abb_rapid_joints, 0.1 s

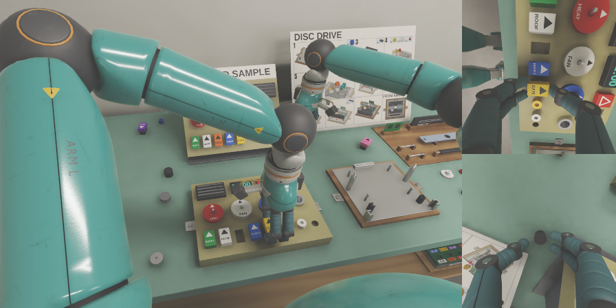R joints 119 53 -80 68 98 -89 -79, 640 -178 839, 0 1 -100, -50 87 1, 32, tips 0 -25 146, 12 24 147, -12 24 147. L joints 148 46 -100 123 -68 66 99, 355 8 856, -1 2 -100, 100 0 -1, 29, tips 0 22 145, 12 -24 146, -12 -24 146. Torso joints 337. Base. Camera 69 153 1319, 73 -16 -67, -20 -98 1
T_ROB_R: MoveAbsJ [118.9,53.3,-79.7,67.8,97.6,-89.4,-79.3], vmax, fine, tool0;
T_ROB_R: g_MoveTo 31.6;
T_ROB_R: Set_thumb [0.0,-24.8,145.6];
T_ROB_R: Set_index [11.5,23.6,146.8];
T_ROB_R: Set_middle [-11.5,24.1,147.1];
T_ROB_L: MoveAbsJ [148.1,45.7,-100.2,122.7,-68.0,66.4,99.0], vmax, fine, tool0;
T_ROB_L: g_MoveTo 29.3;
T_ROB_L: Set_thumb [0.0,22.2,145.1];
T_ROB_L: Set_index [11.5,-24.1,146.5];
T_ROB_L: Set_middle [-11.5,-24.3,146.0];
Set_torso [337.1];
Set_base [0.0,0.0,0.0];

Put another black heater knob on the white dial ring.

T_ROB_R: MoveAbsJ [118.3,53.1,-79.7,67.8,97.3,-88.9,-79.2], vmax, fine, tool0;
T_ROB_R: g_MoveTo 32.2;
T_ROB_R: Set_thumb [0.0,-25.4,146.3];
T_ROB_R: Set_index [11.5,23.8,146.8];
T_ROB_R: Set_middle [-11.5,24.3,147.0];
T_ROB_L: MoveAbsJ [147.7,45.4,-100.5,122.8,-68.6,66.1,99.4], vmax, fine, tool0;
T_ROB_L: g_MoveTo 14.5;
T_ROB_L: Set_thumb [0.0,13.4,143.1];
T_ROB_L: Set_index [11.5,-16.0,144.5];
T_ROB_L: Set_middle [-11.5,-17.9,144.7];
Set_base [0.0,-0.1,0.0];
